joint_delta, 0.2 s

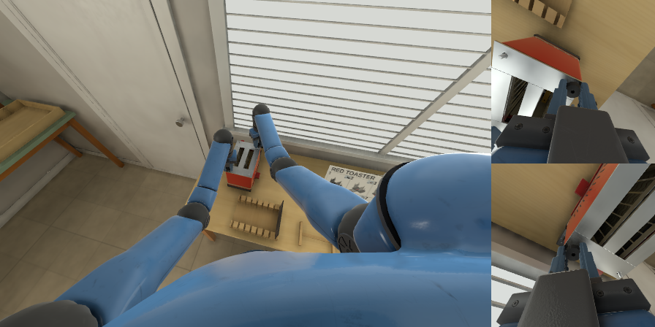R joints 4 43 54 0 -97 165, 672 -257 202, 0 0 -100, -20 98 0, 23. L joints -30 35 68 0 -103 -164, 563 -58 201, 0 0 -100, 24 97 0, 23. Torso joints 800. Base. Camera 99 -20 914, 54 -15 -83, -27 -96 0

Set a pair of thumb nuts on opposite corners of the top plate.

R500501499500500520515 L501500498500502479515 B500500500
